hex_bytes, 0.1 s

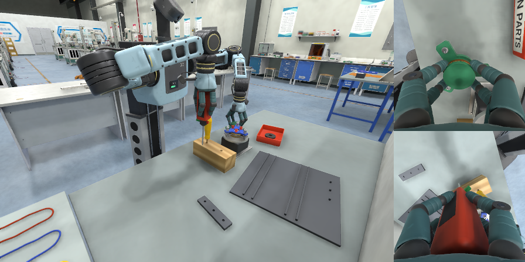R 30 220 608, 0 100 1, -25 -1 97, 16, tips 19 -15 129, 19 17 130, -19 19 131, -19 -17 130. L 231 411 929, 0 100 0, 69 0 -73, 34, tips 20 24 130, 19 -26 131, -19 -26 131, -19 26 131. Base. Camera 476, 1 44 90, 100 -2 0

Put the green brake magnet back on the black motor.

800800800800800800FC88008008008008008008008008008008008007968526F7800800800D51800800800800800800800800800800800800800800800
